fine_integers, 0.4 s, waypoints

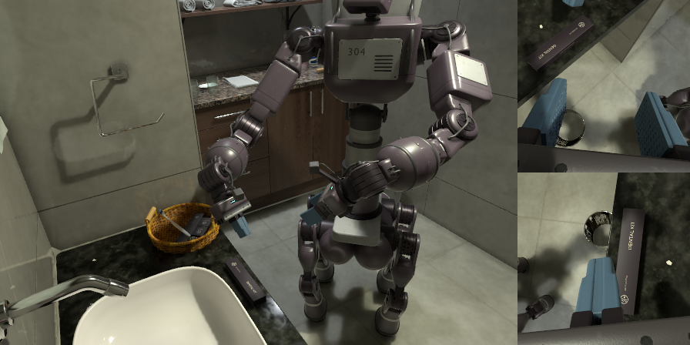R 700 -277 152, 31 56 -77, 88 -48 0, 0. L 663 -93 225, -9 -76 -65, -99 12 0, 66. Camera 1478 51 771, -84 -29 -46, -30 95 -6
69958,-27691,15217,-22935,-13661,-8306,0,66308,-9296,22513,15871,-17876,7342,6600

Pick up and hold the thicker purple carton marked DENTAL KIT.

70381,-28155,13349,-23508,-12950,-8511,4000,66391,-9365,22520,15872,-17876,7344,6600
